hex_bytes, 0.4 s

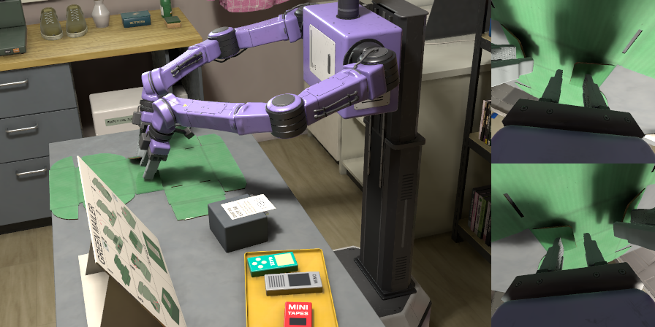R -350 879 1754, -26 90 -34, 26 -27 -93, 40. L -319 879 1645, -40 90 16, 26 27 -93, 40. Base. Camera 923, -2 47 88, 100 5 0

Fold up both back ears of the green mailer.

79E71C6EB8BA8007AF91E79A8E66F5740804848924800800800
